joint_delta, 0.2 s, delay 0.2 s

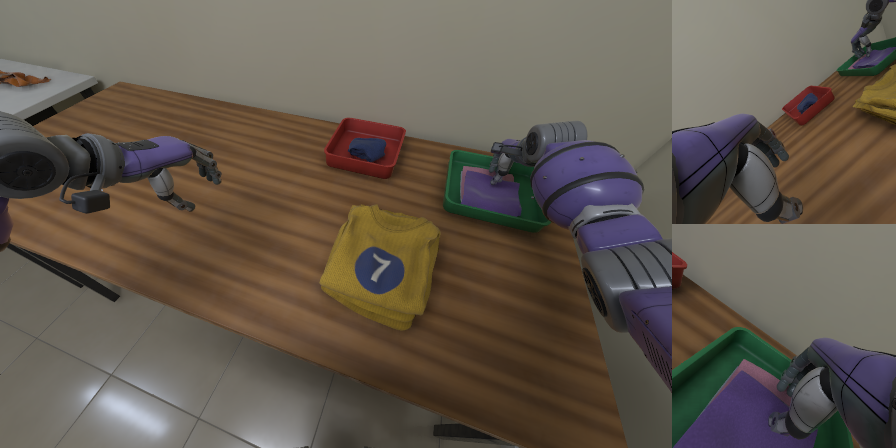R joints 77 31 -22 48 26 -51 16, 700 -422 44, 10 -4 -99, 94 -32 10, 28, tips 15 26 124, 21 68 125, 4 70 125, -13 70 121. L joints 50 67 -20 121 67 -54 9, 503 240 178, 19 -12 -97, -84 49 -23, 49, tips 15 -15 124, 21 -79 125, 3 -80 126, -13 -80 122. Torso joints 412. Base. Head 0 52. Camera 169 0 505, 62 0 -78, 0 -100 0

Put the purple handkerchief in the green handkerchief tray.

R498491499472497527495501t500499500i500500500m500499500r500500500 L500500500500500500500501t500500500i500500500m500500500 B500500500 E500500
